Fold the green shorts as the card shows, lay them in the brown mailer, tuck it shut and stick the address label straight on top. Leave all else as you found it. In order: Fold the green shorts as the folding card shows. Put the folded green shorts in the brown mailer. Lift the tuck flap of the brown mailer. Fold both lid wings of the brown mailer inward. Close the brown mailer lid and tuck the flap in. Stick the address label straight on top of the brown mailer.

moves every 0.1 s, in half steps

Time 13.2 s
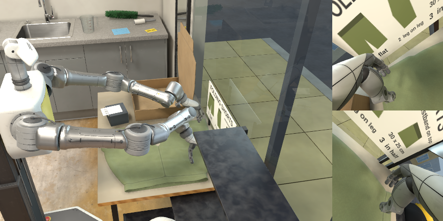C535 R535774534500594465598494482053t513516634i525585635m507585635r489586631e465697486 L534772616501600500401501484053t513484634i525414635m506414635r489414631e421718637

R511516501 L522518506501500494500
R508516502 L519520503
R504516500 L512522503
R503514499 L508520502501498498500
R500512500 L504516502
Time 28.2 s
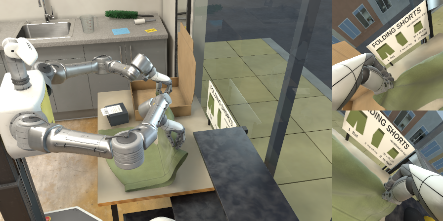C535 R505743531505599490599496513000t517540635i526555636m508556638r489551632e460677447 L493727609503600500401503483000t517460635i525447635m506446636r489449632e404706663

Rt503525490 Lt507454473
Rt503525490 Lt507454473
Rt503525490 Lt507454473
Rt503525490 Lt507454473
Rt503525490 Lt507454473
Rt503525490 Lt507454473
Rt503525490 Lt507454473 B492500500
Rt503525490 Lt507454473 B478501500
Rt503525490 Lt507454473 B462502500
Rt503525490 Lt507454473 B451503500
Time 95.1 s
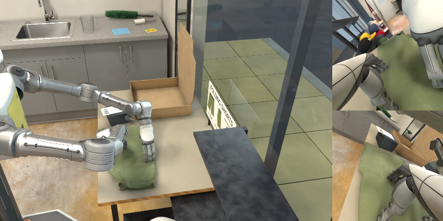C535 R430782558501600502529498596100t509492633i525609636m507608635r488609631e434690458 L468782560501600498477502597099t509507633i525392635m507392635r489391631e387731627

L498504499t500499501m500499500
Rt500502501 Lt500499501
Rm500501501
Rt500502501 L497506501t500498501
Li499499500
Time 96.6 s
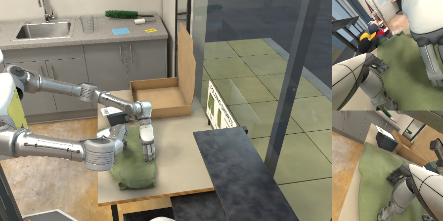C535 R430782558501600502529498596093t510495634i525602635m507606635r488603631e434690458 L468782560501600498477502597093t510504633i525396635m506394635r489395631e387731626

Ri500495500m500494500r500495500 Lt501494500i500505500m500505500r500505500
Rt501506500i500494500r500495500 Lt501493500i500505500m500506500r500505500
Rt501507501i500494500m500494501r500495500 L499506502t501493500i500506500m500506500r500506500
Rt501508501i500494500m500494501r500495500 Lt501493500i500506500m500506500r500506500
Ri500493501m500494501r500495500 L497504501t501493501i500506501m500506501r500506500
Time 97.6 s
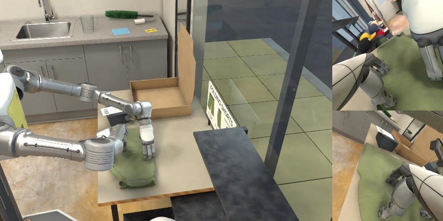C535 R430782558501600502529498596076t511502633i525591635m507599635r489587631e434690458 L468782560501600498477502597072t511494634i525407636m507405635r489411631e387731626

Rt501507500m500495500r500495500 Lm500505500r500505500
Rt501507500i500495500m500495500r500495500 Lt501495500m500505500r500505500
Rt501507500i500495500m500495500r500495500 Li500505500m500505500r500505500
Rt501507500i500495500m500495500r500495500 Li500505500m500505500r500505500
Rt501508501i500495500m500495500r500495500 Lt501495500i500505500m500505500r500505500
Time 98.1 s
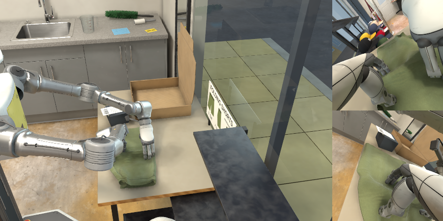C535 R430782558501600502529498596069t511507633i525587635m506596635r489580631e434690458 L468782560501600498477502597066t512492634i525411635m506409635r489418631e387731626

Ri500495500m500495500r500495500 Lt501495500i500505500m500505500r500505500
Rt501507501i500495500r500495500 Lt501494500i500505500m500505500r500505500
Ri500495500m500495500r500495500 Lt501494500i500505500m500505500r500505500
Ri500495500m500495500r500495500 L498508504t501494500i499505500m500505500r500505500
Ri500495500r500495500 Lt501494500i499505500m500505500r500505500
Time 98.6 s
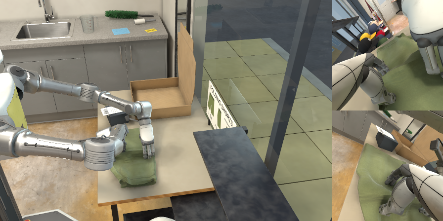C535 R430782558501600501529499596061t512510634i525584635m506591635r489573631e434690458 L468782560501600498477502597056t512488634i525416636m507415635r489425631e387731626

Ri500495500m500495500r500495500 L498506504t501494500i500505500m500505500r500505500
Ri500495500m500495500r500495500 Lt501494500i500505500m500505500r500505500
R496506498t501505500i500495500r500494500 Lt501494500i500505500m500505500r500505500
Ri500494500m500495500r500494500 Lt501494500i500506500m500505500r499505500
Rt501506500i500494500r500494500 Li500506500m500505500r499505500
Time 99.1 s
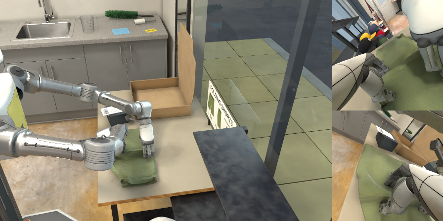C535 R430782558501600501529499596056t512511634i524580636m506585635r489566632e434690458 L468782560500600498477502597045t513483634i525421636m507421635r489431632e387731626

Rt501507500i501493500m500495501r500494499 Lt501494500i500506500m500505500r500505500
Rt501507500i501493499m500496500r500493499 Lt501494500i500506500m500505500r500506500
Rt501507500i500492499m500495500r500494499 L499506502t501494500i500507499m500505500r500506500
Rt501507500i500493500m500495500r500495500 Lt501494500i500507499m500505500r500506500
Rt501508500i500494500m500495500r500495500 Lt501494500i499506500m500505500r500506499
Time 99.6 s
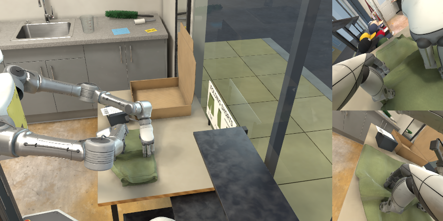C535 R430781558501600501529498596043t513516634i525573636m506578635r489558632e434690458 L468782560500600498477502597032t514478634i525429635m507429635r489440632e387730626

R494506499t501508500i500493500m500495500r500495500 L498504504t501493500i499505500m500504500r500506499
Rt501508500i500492499m500495500r500494499 Lt501493500i500505500m500504500r500506500
Rt501508500i500492499m500495500 Lt501493500i500507500m500504501r500505500
Rt501509500i500497499m500495500 L499506502t501492500m500504501r500505500
Rt502509500m500495500 Lt501492499i500507499m500505500
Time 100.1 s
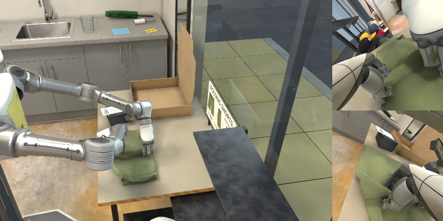C535 R430781558501600501529498596031t514522635i525567636m506571636r488553632e434690458 L467781560500600498477502597020t515472635i525436636m506436636r489447632e387730626

Rt502510500m500495500 Lt501494499i500508499m500506499
Rt501505499m500494500 Lt501497499i500508499m500506499
Rm500494500 L499504502i499505499m500505500
Rm500494500 Li499501499m500504500
Rm500494499 Lm500505500
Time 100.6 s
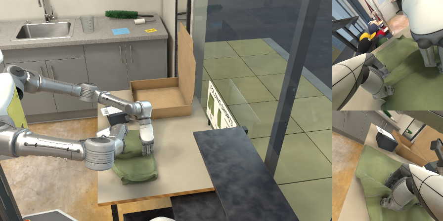C535 R430781558501600501529499596026t514524635i525567635m506566636r488553632e434690458 L468781560500600498477502597014t515471635i525440636m507442635r489449632e387730626

Rt501513498i500496499m500497498r500507500 Lm500505500
Rt503530491i499487495m500492496 Lm500505500
Rt506544482i497478491m500488494 L500506504t501488498i499506498m500503498r500499500
Rt505542480i497478490m500487494r500502500 Lt503471490i497515494m499507495
Rt504534482r500499500 L498504504t506456481i496523490m499512493
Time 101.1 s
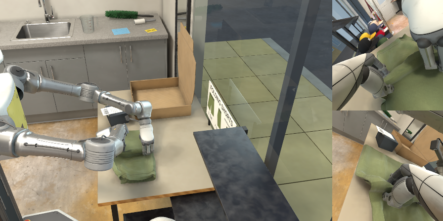C535 R430782558501600502529498596004t517541631i525560633m507562634r488561632e434690458 L468782560500600499477501597006t516466634i524443634m507445635r489448632e387730626

R494506499t504534482i498480491m499487494r500498500 Lt506455477i496523488m499514492r500501500
R494508499t504534482m498486495r500496499 Lt506457478
Rt504535482i498478491 Lt506456477i496523488m498515492
Rt504535482 Lt506456478
Rt504536481i503477490m501486494r500497500 L500504500t506456478
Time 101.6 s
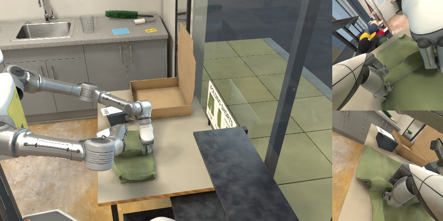C535 R430782558501600502529498596003t517541632i520561634m505561635r488559632e434690458 L467781560500600499477501597003t516464633i525444635m503446635r488448632e387730627

Rt505536480i500476489m500485494r500496500 L500506500t506456477
Rt505537480 Lt506456477i494524487m502515492
Rt505537480i498476488m499484493r500495499 Lt506456477
R495508497t505538480 Lt506456477m501516492
Rt505539479i496476488m500484493 Lt506456477
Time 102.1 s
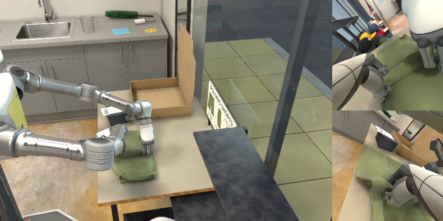C535 R430782558501600502529498596003t517541632i524560635m507560635r488558633e434690458 L468781560501600499477501597003t516464634i526444635m507445635r489447632e387730626

Rt505538479 Lt506455477i494525488
Rt505538479r501496498 Lt506455477
Rt505539479i497475488 Lt506455477
Rt505539479 Lt506454476i494526486m498517491
R495506497t505539479r500491496 L499504502t507454476
R495500497t505539478m500483492 L499498502502502501500t507454476
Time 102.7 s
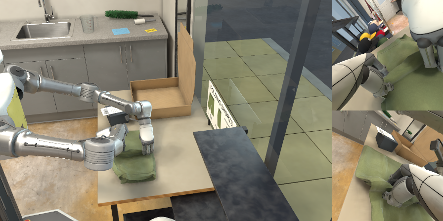C535 R430781558501600502529498596003t517541633i524560635m506560636r488556632e434690458 L467781560500600499477501597003t516465634i525445635m506446636r489447632e387730626

R495492497t505540478i496475487 L499488502t507454476
R495480497496500503500t505540478r501492496 L500476500t507454476
R494468499t505540478i496475487 L500464500t507454476
R492462498t505541478 L498458499t507454476
R493462496t505541478 L498460499t507454476
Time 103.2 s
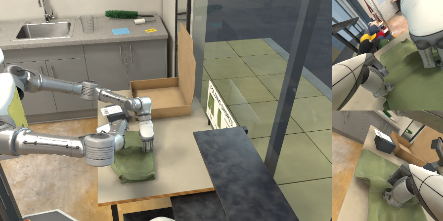C535 R430775558500600500529500596003t517540633i524559635m511560636r489556632e434685457 L467774560500600499477501597003t516465634i525445635m506446636r489447632e388728628

R494462495t505541478 L499460497t507454476
R494462495t506541477i496474487m495483492 L502460496t507454476
R494464495t506541477 L502460496t507454476
R492464494t506541477 L500460496t507454476
R493462492t506541477m496482491 L501460494t507454476
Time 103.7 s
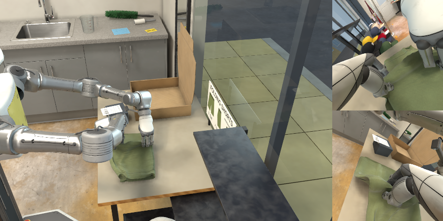C535 R430765556500600500529500596003t517540633i524559635m509560636r489555632e433678455 L468765559500600499477501597003t516465634i525445635m506446636r489447632e390724629

R494462490t506542477 L501462494t507454476
R495466491t506542477 L499464493t507454476
R495472493t506542477 L499468493t507454476
R494478495t506542477 L501476494t507454476
R493484496t506542477 L500482496t507454476
